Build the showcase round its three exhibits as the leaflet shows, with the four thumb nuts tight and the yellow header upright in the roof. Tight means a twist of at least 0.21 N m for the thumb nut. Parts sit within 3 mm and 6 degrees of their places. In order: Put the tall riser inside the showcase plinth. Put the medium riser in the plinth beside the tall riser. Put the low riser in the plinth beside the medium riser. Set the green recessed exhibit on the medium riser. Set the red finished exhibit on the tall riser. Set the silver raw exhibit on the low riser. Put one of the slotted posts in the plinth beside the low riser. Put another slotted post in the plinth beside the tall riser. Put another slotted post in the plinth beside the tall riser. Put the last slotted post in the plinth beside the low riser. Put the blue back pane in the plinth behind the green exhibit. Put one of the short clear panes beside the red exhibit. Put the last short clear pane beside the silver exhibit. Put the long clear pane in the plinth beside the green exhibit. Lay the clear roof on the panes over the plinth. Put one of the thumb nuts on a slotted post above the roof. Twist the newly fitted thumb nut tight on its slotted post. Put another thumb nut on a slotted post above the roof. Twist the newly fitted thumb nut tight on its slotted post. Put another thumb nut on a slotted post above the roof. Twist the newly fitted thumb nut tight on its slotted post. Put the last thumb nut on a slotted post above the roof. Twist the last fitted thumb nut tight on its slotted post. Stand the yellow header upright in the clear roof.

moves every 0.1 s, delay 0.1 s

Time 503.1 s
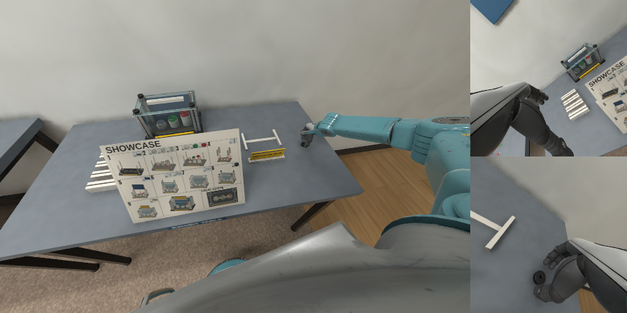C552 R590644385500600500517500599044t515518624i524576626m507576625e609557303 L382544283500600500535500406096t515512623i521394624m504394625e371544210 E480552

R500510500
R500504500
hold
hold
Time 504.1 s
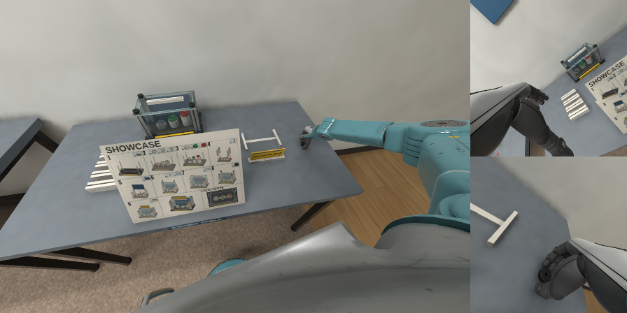C552 R590648385500600500517500599033t515523625i524570626m507571625e607560304 L382544283500600500535500406096t515512623i521394624m504394625e371544210 E480552

Rt500504500i500494500m500495500
Rt500505500i500494500m500495500
Rt500505500i500494500m500495500
Rt500501500i500499500m500497500
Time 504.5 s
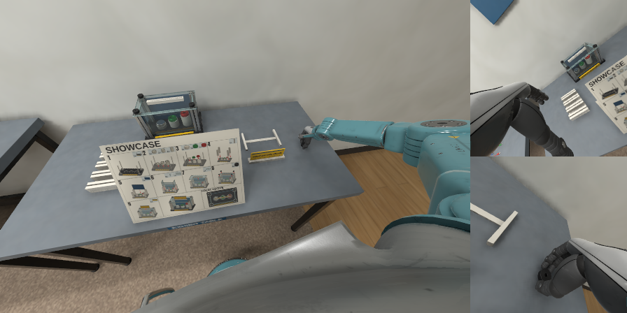C552 R590648385500600500517500599023t515526625i524564626m507566626e607560304 L382544283500600500535500406096t515512623i521394624m504394625e371544210 E480552

Rt501510497i499495498m499496498
Rt502520493i498490496m499492496
Rt503528490i497487495m499488494
Rt502525491
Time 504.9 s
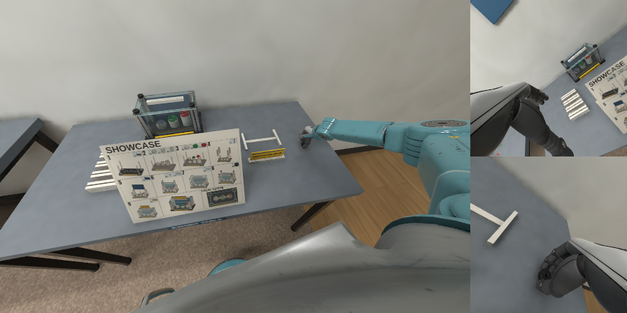C552 R590648385500600500517500599020t515528624i524562625m506565625e607560304 L382544283500600500535500406096t515512623i521394624m504394625e371544210 E480552

Ri498487496m500487495
Rt502525491
hold
hold
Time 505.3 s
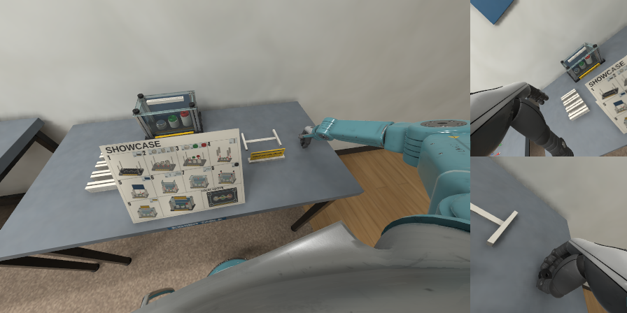C552 R590648385500600500517500599018t515530624i525560625m506565625e607560304 L382544283500600500535500406096t515512623i521394624m504394625e371544210 E480552

R500489500
R500477501
R501466503500499500500
R501463505500497500500
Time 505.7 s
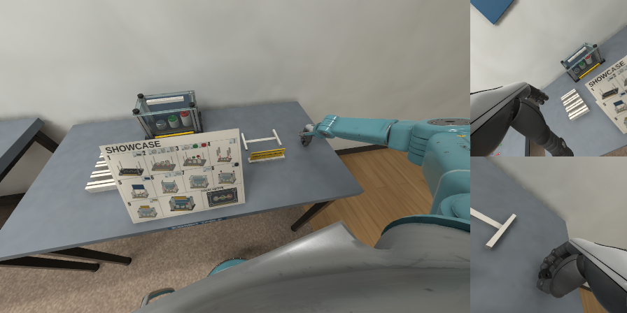C552 R590643385500600500517500599018t515530624i525560625m506565625e609557303 L382544283500600500535500406096t515512623i521394624m504394625e371544210 E480552

R501467506500492501500e509482496
R501474506500486501500
R501471508500483500500
R501463510500482500500
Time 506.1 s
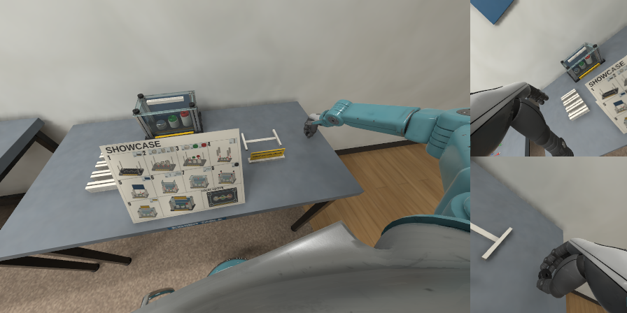C552 R590630388500600500506500600018t515530624i525560625m506565625e613551302 L382544283500600500535500406096t515512623i521394624m504394625e371544210 E480552

R501459512500482500500
R502459512500482500500
R502460511499481500500
R501460511499481500500
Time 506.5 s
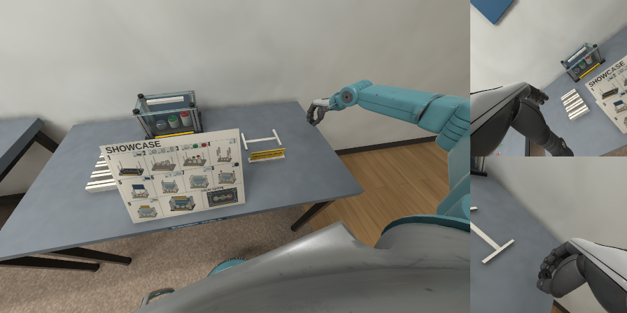C552 R590614392500600500480500598018t515530624i525560625m506565625e614546301 L382544283500600500535500406096t515512623i521394624m504394625e371544210 E480552

R501462510500483500500
R500467509500485500500
R501474507500488499500
R500480506500491500500
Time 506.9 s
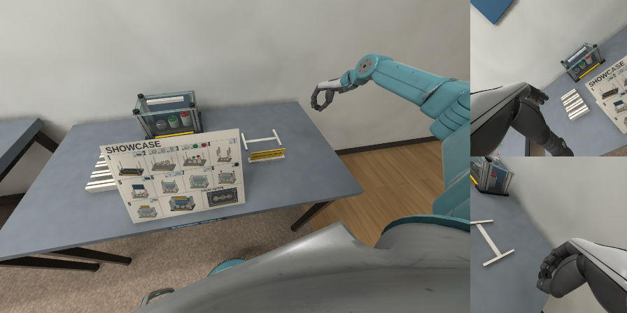C552 R591598396500600500457500590018t515530624i525560625m506565625e611544305 L382544283500600500535500406096t515512623i521394624m504394625e371544210 E480552

R501489503
hold
R500500500500500499500
hold
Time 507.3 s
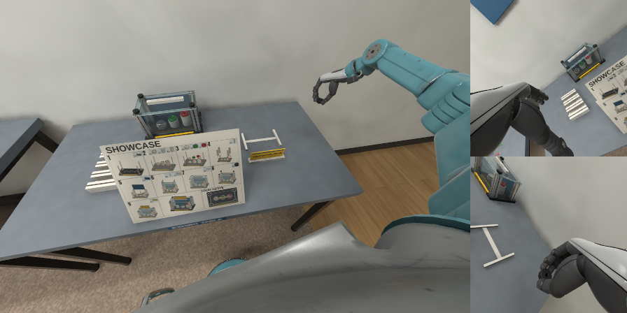C552 R591592398500600500450500586018t515530624i525560625m506565625e608542307 L382544283500600500535500406096t515512623i521394624m504394625e371544210 E480552

hold
B503501504
B509504514
B518509528
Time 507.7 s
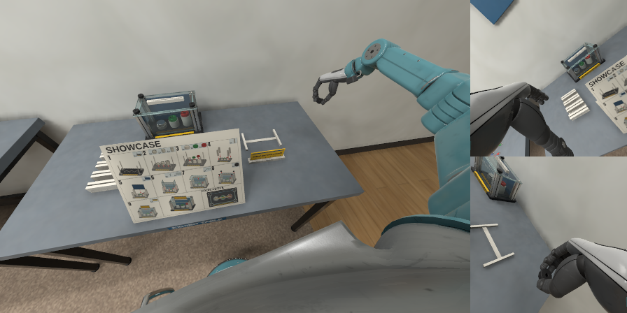C552 R591592398500600500450500586018t515530624i525560625m506565625e606542309 L382544283500600500535500406096t515512623i521394624m504394625e370544210 E480552

R498501501500500500500 B528514542
B535518554
B541521564
B544524570
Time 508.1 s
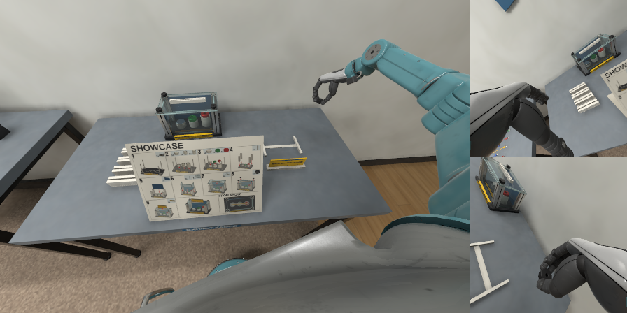C552 R591593398500600500450500586018t515530624i525560625m506565625e608542307 L382544283500600500535500406096t515512623i521394624m504394625e370544210 E480552

R499499500 B546525572
Rt503525491m499486494 B545524571
B542523567
B538520560
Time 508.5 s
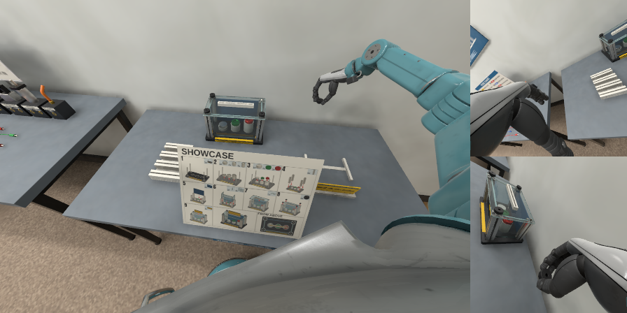C552 R591593398500600500450500586018t515530624i525560625m506565625e604542311 L382544283500600500535500406096t515512623i521394624m504394625e369544208 E480552

R501499499 B532517551
B524512539
B515508524
B506503510
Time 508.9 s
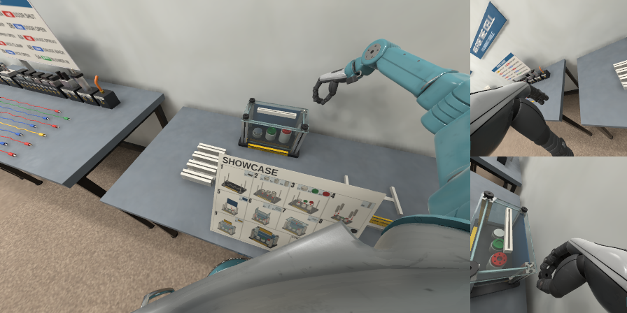C552 R591593398500600500450501586018t515530624i525560625m506564625e609542307 L382544283501600500534500406096t515512623i521394624m504394625e371544210 E480552

hold
hold
hold
hold
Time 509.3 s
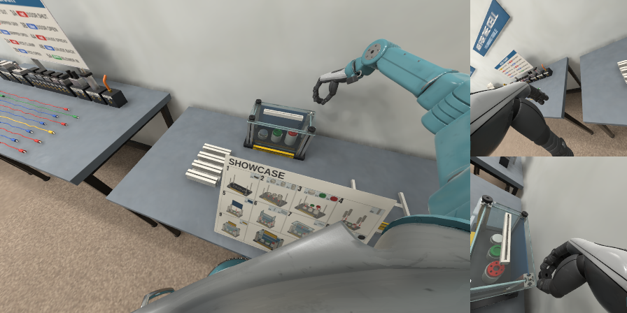C552 R591593398500600500450500587018t515529624i525560625m506564625e608542308 L382544283500600500535500406096t515512623i521394624m504394625e370544210 E480552

hold
hold
hold
R496511503500499500500
